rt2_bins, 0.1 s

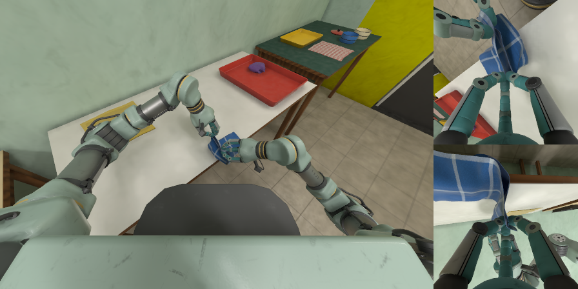R 421 -38 92, 38 72 -59, -49 69 53, 1, tips 0 -6 148, 8 7 149, -9 5 148. L 499 15 110, 3 -36 -93, -58 76 -31, 0, tips 0 8 148, 4 -3 147, -7 -6 147. Base. Head 0 54. Camera 98 0 588, 58 0 -82, 0 -100 0

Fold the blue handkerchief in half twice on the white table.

0 132 122 126 138 143 113 255 128 128 128 128 128 128 128 128 128 133 121 126 133 129 126 255 128 128 128 128 128 128 128 128 128 128 128 128 128 128
